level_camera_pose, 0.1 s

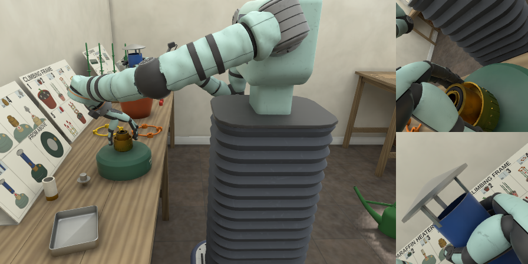R -236 181 1019, -46 4 -88, -89 0 46, 22, tips 12 21 103, 17 65 107, 3 46 104. L -237 388 837, 0 100 0, -83 0 -56, 70, tips 13 2 105, 18 -81 106, 3 -81 106. Base. Camera 495, 1 39 92, 100 -2 0
R441545505454504412411500546022t500500500i500500500m500500500 L441597459500600500417500444070t500500500i500500500m500500500 B500500500

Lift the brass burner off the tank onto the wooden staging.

R441545505454504412411500546007t501521495i500497500m502483492 L441597459500600500417500444067t500498500i500502500m500502500
